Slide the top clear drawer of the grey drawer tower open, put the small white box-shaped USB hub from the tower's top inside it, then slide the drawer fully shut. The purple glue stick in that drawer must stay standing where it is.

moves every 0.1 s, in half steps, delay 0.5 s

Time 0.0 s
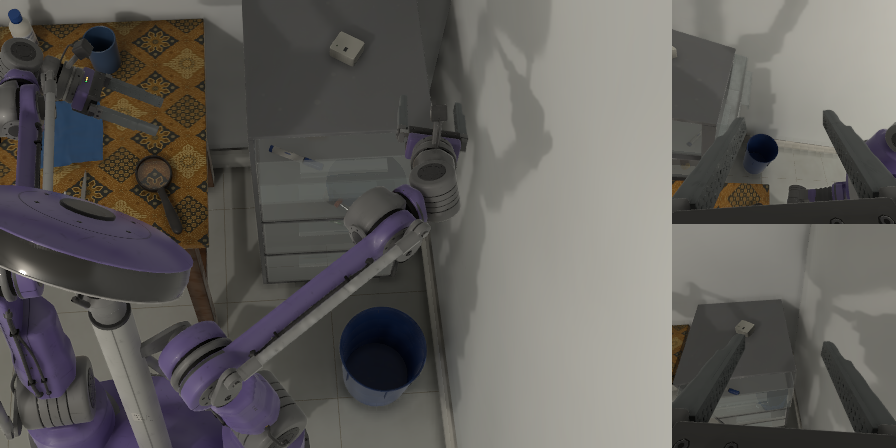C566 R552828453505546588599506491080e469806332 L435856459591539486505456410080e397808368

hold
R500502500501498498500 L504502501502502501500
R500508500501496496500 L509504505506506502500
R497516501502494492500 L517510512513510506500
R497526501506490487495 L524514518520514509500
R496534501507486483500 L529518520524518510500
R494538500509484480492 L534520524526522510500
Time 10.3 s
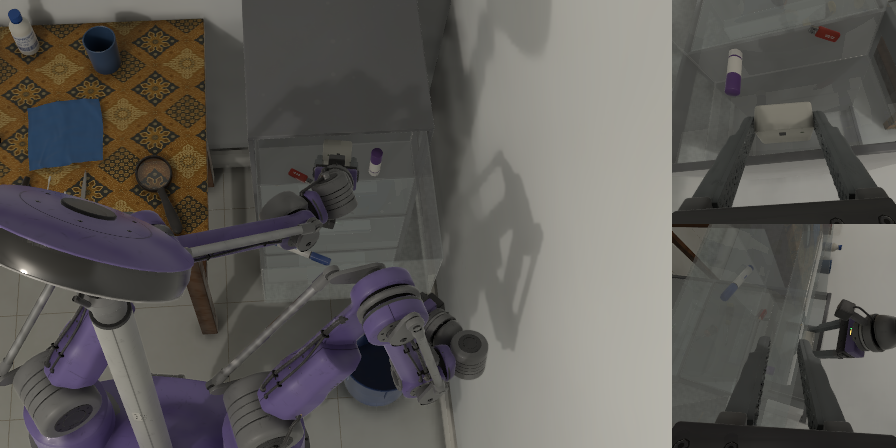C566 R538922411438530572481405524028e534825362 L516925477502573568400500502059e442830384

L500564521
L500544513
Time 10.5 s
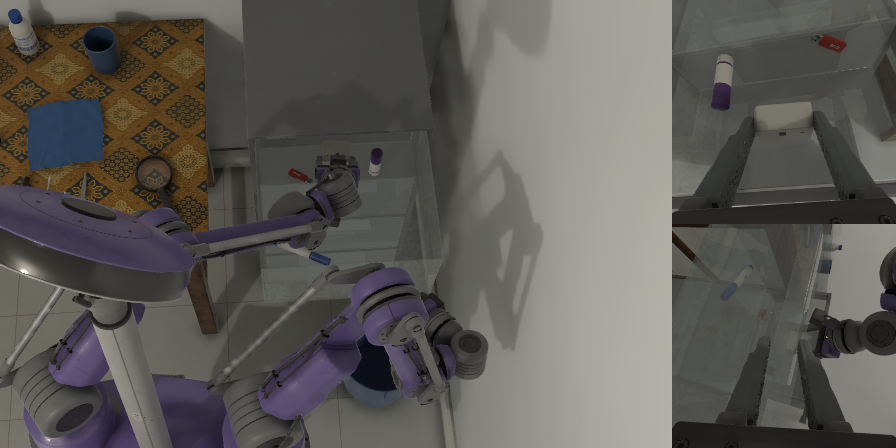C566 R538922411438530572481405524028e534825362 L516936482498573568400500497059e447838389

L500530506
L499518504
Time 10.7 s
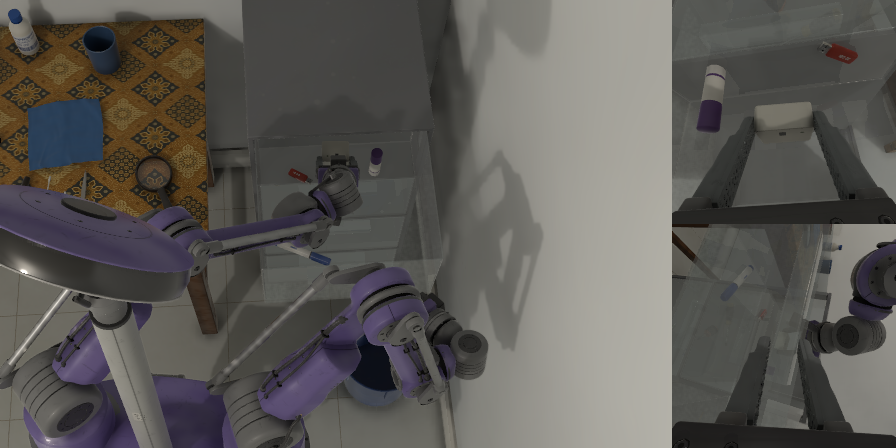C566 R538922411438530572481405524028e534825362 L516944486497573568400500496059e450846394

L499508502
hold
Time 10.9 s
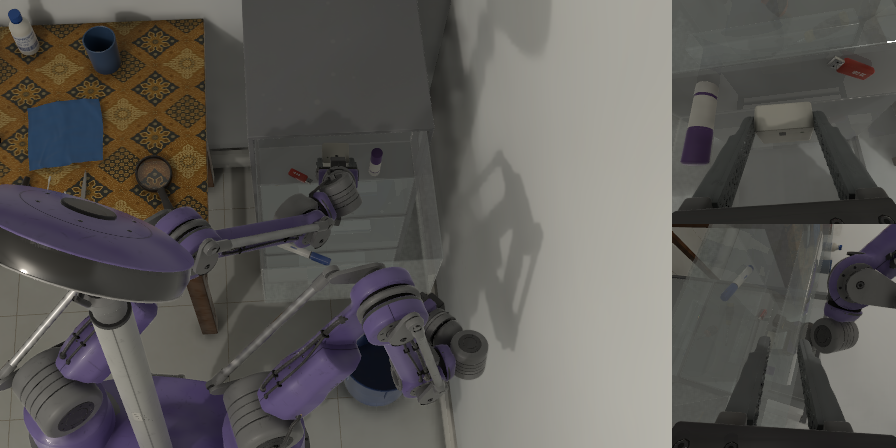C566 R538922411438531572481405524028e534825362 L517956491497573568400500496059e453854397

hold
L500502500498500499510
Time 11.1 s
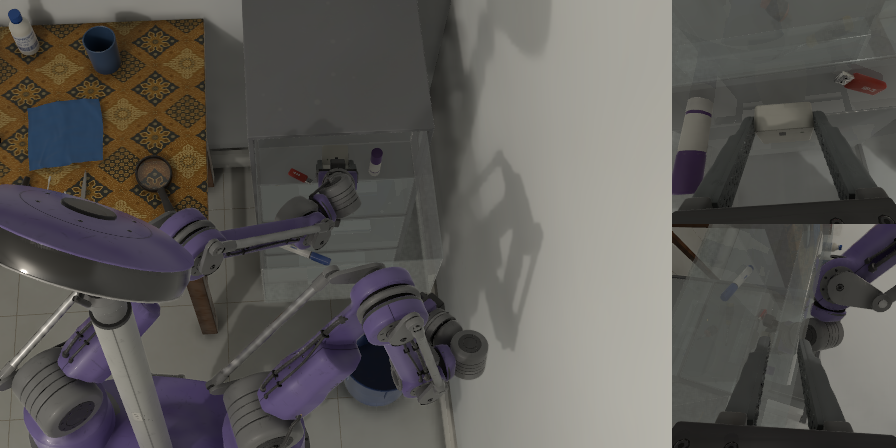C566 R538922411438531572481405524028e534825362 L517960493498573568400500497059e454859398

L500502500498500499516
L499500502
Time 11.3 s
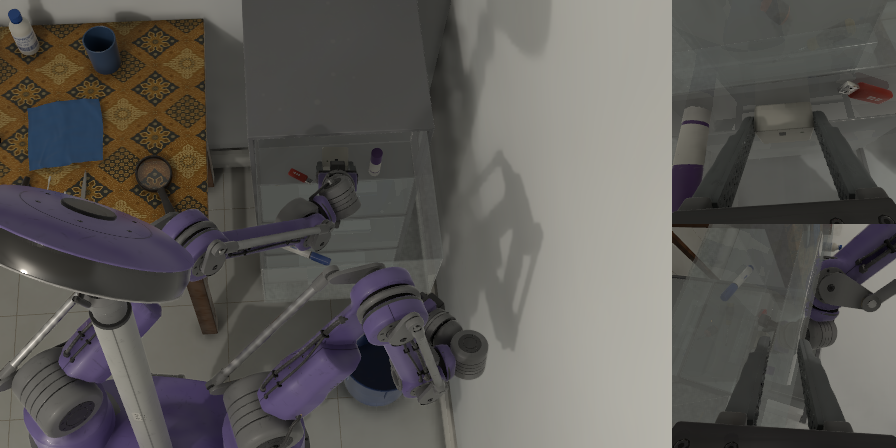C566 R538922411438531572481405524028e534825362 L517964493498573568400500497059e454860399

L498496499
L499484496
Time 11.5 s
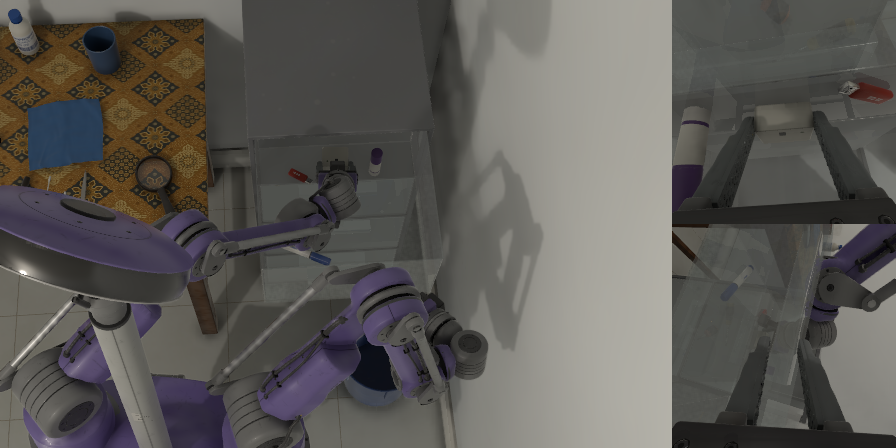C566 R538922411438530572481405524028e534825362 L517964493498573569400500497059e454860399

L499468491
L499446483
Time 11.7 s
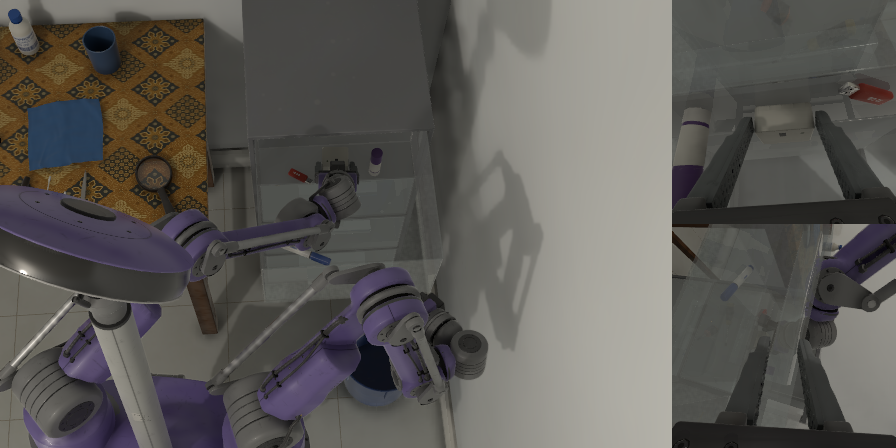C566 R538922411438531572481405524028e534825362 L517964493498573568400500497072e454860399

L500426475
L498412466
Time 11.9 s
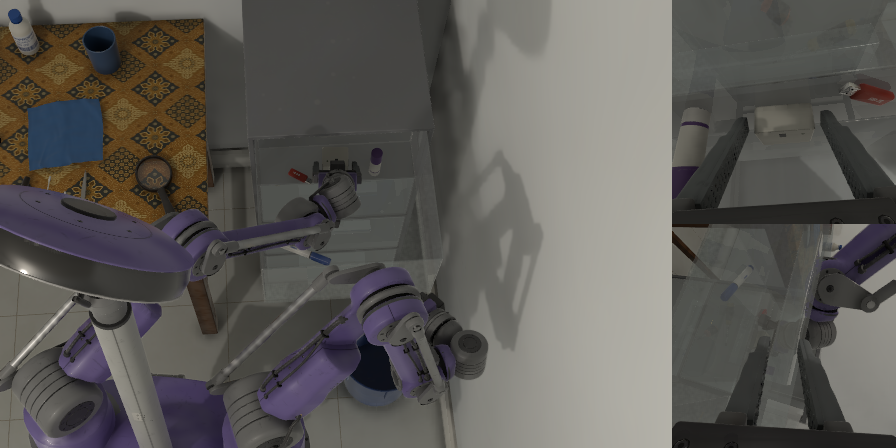C566 R538922411438530572481405524028e534825362 L517964494498573568400500497075e454861399

L496406459
L495404456
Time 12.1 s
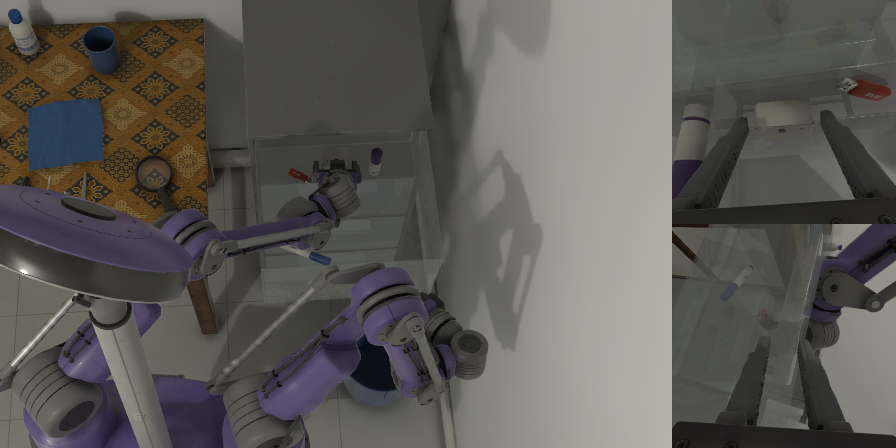C566 R538922411438530572481405524028e534825362 L517962493498573568400500497075e454859399

L498404455
L498406453
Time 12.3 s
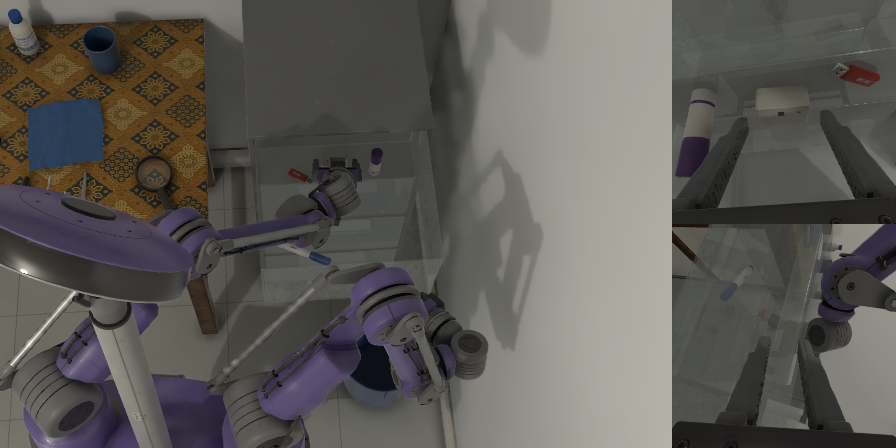C566 R538922411438530572481405524028e534825362 L517955491498573568400500497075e453855397

R502494501 L498406453
R501494509 L496406453
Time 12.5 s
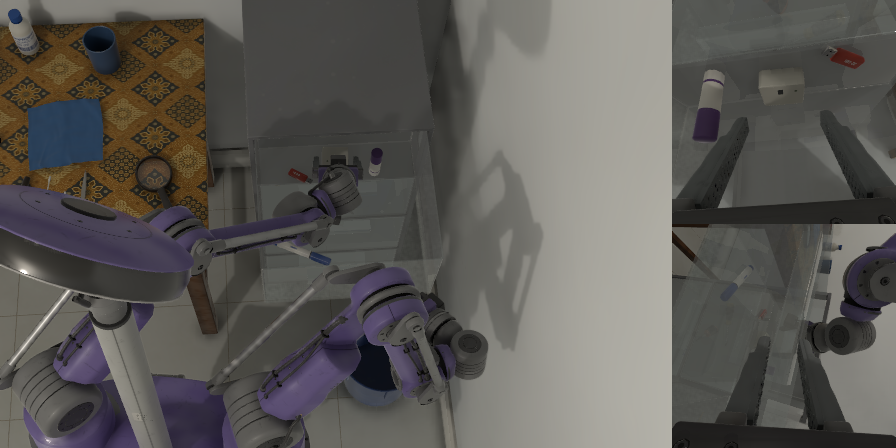C566 R538922411438530572481405524028e534825362 L517945487498573568400500497075e450847394

R500494521 L496406453
R498494539 L491410451
